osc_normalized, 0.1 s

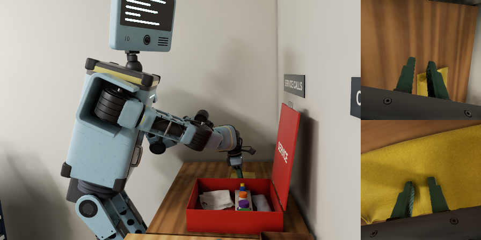R 526 113 775, 18 -3 -98, -22 -98 -1, 25. L 465 319 877, 49 7 -87, 81 -40 43, 20. Base. Camera 286 -1179 1285, -2 99 -16, 100 1 -6

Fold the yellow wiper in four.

[0.001, -0.002, 0.004, 0.000, 0.000, 0.000, 0.74, 0.000, 0.000, 0.000, 0.000, 0.000, 0.000, 0.64, 0.000, 0.000, 0.000]
